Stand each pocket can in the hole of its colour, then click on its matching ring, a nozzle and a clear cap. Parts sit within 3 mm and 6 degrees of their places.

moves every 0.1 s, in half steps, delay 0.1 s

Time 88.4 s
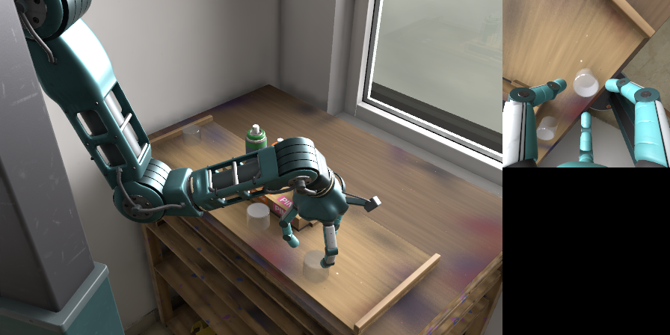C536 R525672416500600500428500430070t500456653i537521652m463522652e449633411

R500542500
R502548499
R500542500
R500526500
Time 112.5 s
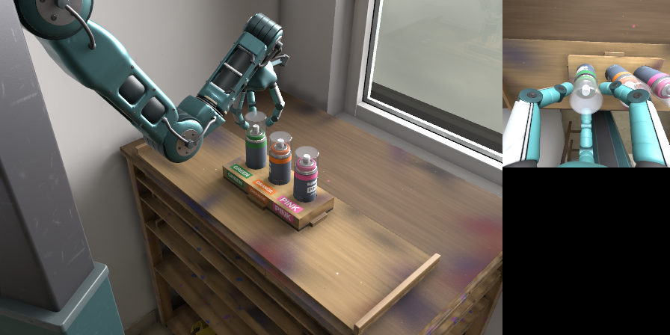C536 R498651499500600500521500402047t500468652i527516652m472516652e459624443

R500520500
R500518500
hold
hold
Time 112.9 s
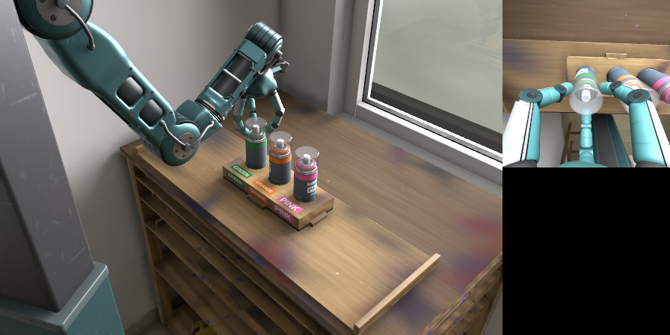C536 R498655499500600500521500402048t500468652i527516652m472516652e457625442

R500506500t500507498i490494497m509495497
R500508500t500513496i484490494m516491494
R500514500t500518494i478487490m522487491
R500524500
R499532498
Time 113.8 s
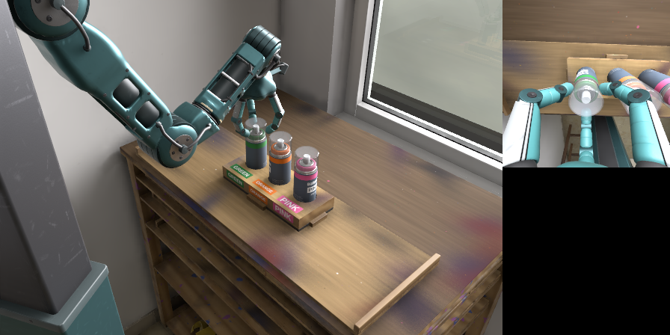C536 R498656499501600502521502402046t500469652i527515651m473516651e457625441

R500512500
R500502500
R500492500
R499492498
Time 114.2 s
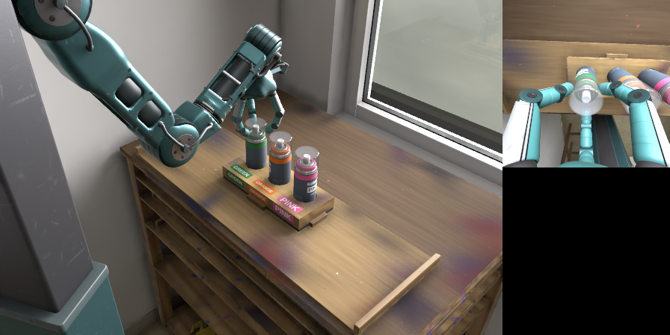C536 R498655499500600500521500402046t500469652i527515651m473516651e457625441

hold
hold
R500496500
hold
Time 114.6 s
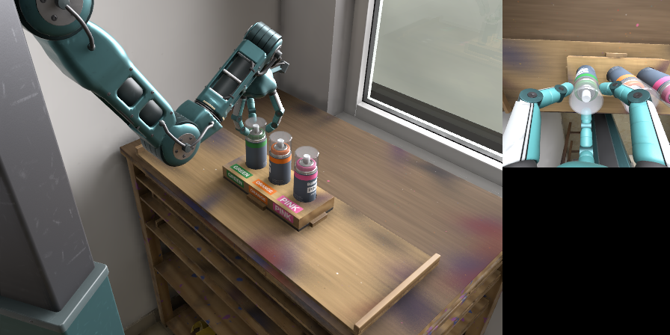C536 R497655499500600500521500402046t500468652i527516652m473516652e457625442

hold
hold
hold
R500504500t500509497i488493496m511494496
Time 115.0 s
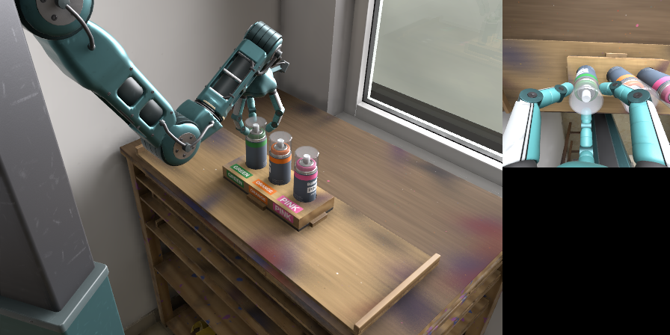C536 R498654499500600500521500402046t500468652i527516652m473516652e457625442

R500508500t500499500i499500500m501500500
Ri501500500m499500500
Rt500499500i501501500m499501500
R500500500t500498500i502501500m499501500
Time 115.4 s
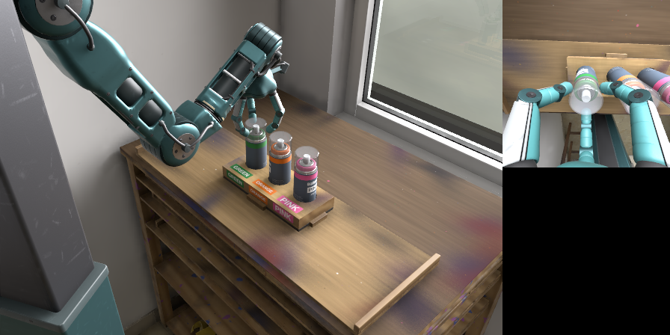C536 R498655499500600500521500402050t500467652i529516652m471517652e457625442

R500498500t500497500i502501500m498501500
R500486500t500491500i508504500m492504500
R499474498502500499500t500487500i512507500m488507500
R492460491508500493500t500484500i515509500m485508500
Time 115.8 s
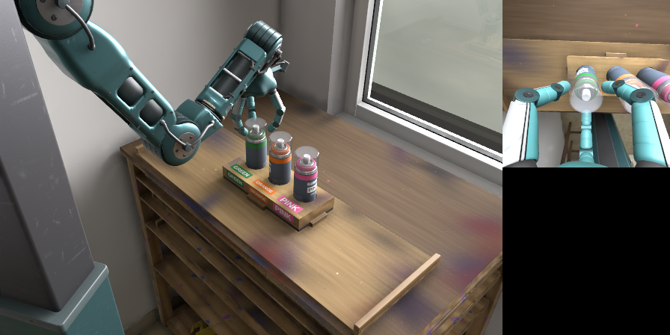C536 R498653499500600500521500402061t500461652i533519652m467519652e457625442

R483454482512500489500
R475448473518500483500
R472446467523500480500
R471450466525500479500
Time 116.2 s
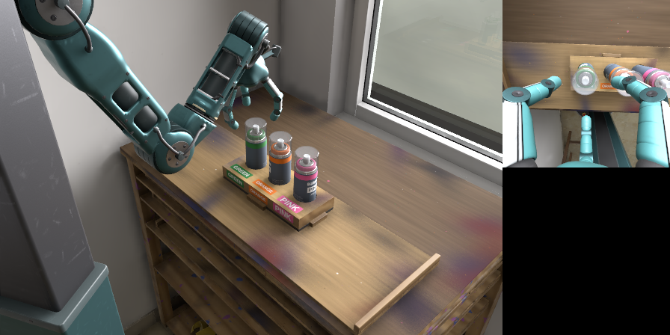C536 R494643495509599511521509403089t500447652i546526652m455526652e454627438

R473454469521500481500
R481466479515500487500
R489480488509500492500
R494492494504500495500
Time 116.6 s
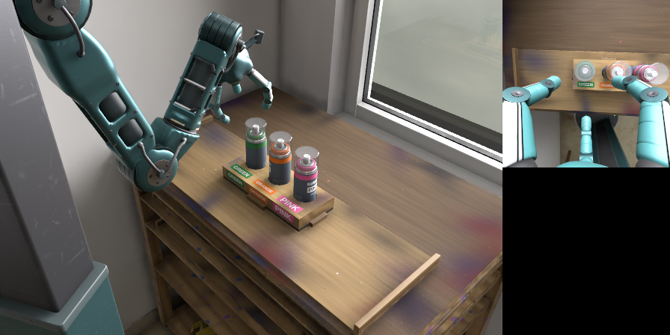C536 R490634490521595525523520405089t500447652i546527652m454526652e447631431

hold
R500500500
hold
hold
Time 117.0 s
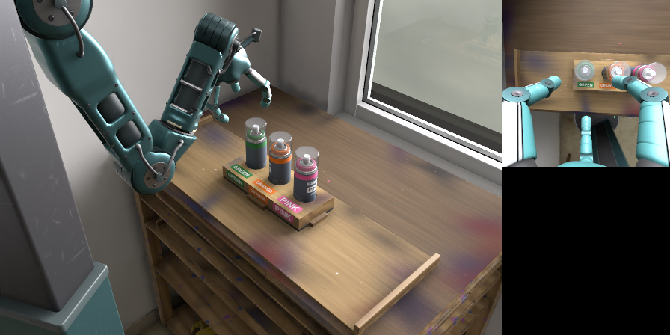C536 R489634489522594526524521405089t500447652i546527652m454526652e446632430

hold
hold
hold
hold
